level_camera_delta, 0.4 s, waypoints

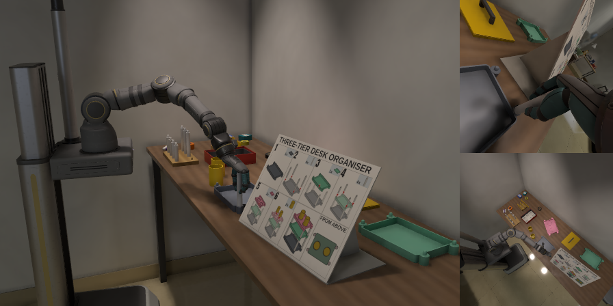R 25 496 1385, 0 100 0, 66 0 -75, 14, tips 12 24 105, 18 52 105, 3 51 105. Base. Camera 580, 0 26 97, 100 2 0

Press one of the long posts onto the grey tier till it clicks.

R500419503500500500519t500491499i500509500m500511500
